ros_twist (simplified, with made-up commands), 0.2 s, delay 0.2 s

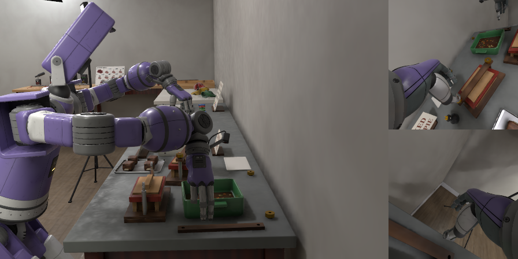R 547 -335 91, 0 0 -100, 3 -100 0, 65, tips 15 7 125, 23 87 126, 6 87 125, -10 40 66. L 467 282 218, 0 0 -100, -85 53 0, 28, tips 15 -25 124, 24 -68 125, 6 -68 125, -10 -40 66. Base. Camera 529 -1273 490, -1 98 -20, 100 0 -3

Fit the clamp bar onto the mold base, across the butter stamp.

right_twist: {linear: {x: 0.000, y: 0.000, z: 0.000}, angular: {x: 0.00, y: 0.00, z: 0.00}}
right_gripper: {position: 0.065}
right_thumb: {thumb_x: 0.000, thumb_y: 0.000, thumb_z: 0.000}
right_index: {index_x: 0.000, index_y: 0.000, index_z: 0.000}
right_middle: {middle_x: 0.000, middle_y: 0.000, middle_z: 0.000}
right_ring: {ring_x: 0.000, ring_y: 0.000, ring_z: 0.000}
left_twist: {linear: {x: 0.000, y: 0.000, z: 0.000}, angular: {x: 0.00, y: 0.00, z: 0.00}}
left_gripper: {position: 0.028}
left_thumb: {thumb_x: 0.000, thumb_y: 0.000, thumb_z: 0.000}
left_index: {index_x: 0.000, index_y: 0.000, index_z: 0.000}
left_middle: {middle_x: 0.000, middle_y: 0.000, middle_z: 0.000}
left_ring: {ring_x: 0.000, ring_y: 0.000, ring_z: 0.000}
cmd_vel: {linear: {x: 0.080, y: 0.092}, angular: {z: 0.00}}
